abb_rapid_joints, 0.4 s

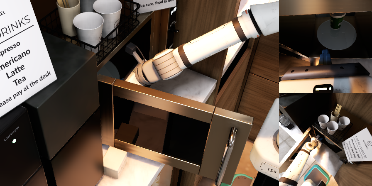R joints 59 16 110 -58 22 75, 313 -561 109, 6 -72 -70, -100 -9 0, 0. Torso joints 514. Camera 1038 -76 970, -61 -34 -71, -51 86 3
MoveAbsJ [59.2,15.6,109.6,-58.0,21.7,74.8], vmax, fine, tool0;
g_MoveTo 0.0;
Set_torso [513.7];

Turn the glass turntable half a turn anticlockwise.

MoveAbsJ [61.5,29.1,101.2,-82.5,17.9,98.0], vmax, fine, tool0;
